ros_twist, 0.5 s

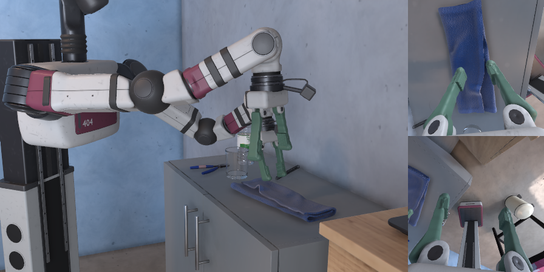R 595 -85 232, 9 -3 -100, -30 -95 0, 100. L 526 228 85, 28 -15 -95, -50 -87 -1, 43. Camera 825 -977 457, -38 90 -21, 92 39 0

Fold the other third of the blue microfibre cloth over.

right_twist: {linear: {x: 0.000, y: -0.001, z: 0.000}, angular: {x: 0.00, y: 0.00, z: 0.00}}
right_gripper: {position: 0.100}
left_twist: {linear: {x: -0.178, y: 0.140, z: -0.022}, angular: {x: -0.01, y: 0.00, z: -0.07}}
left_gripper: {position: 0.040}
